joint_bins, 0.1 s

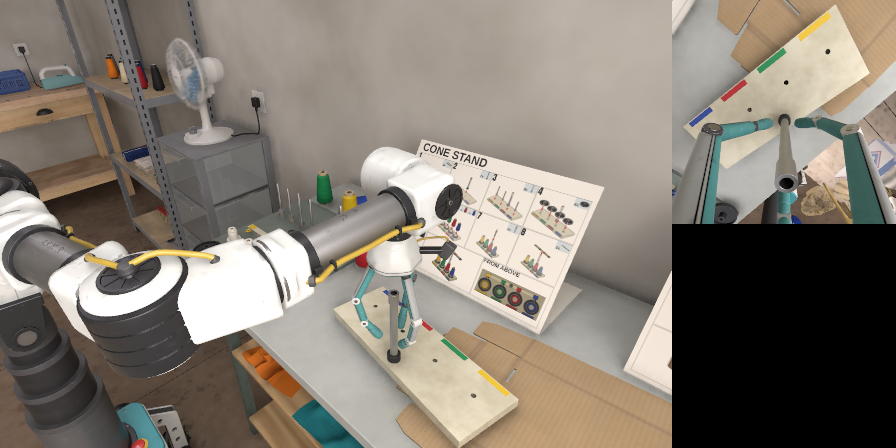R joints 103 82 -94 76 -91 94 -20, 489 -593 88, -1 -1 -100, -97 -24 1, 38, tips 0 -26 199, 22 12 199, -21 12 199. Torso joints 284. Base. Camera 73 -961 630, 55 67 -50, 75 -66 -6

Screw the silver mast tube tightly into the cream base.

126 128 128 127 128 126 89 55 128 128 128 128 128 128 128 128 128 128 128 128 128
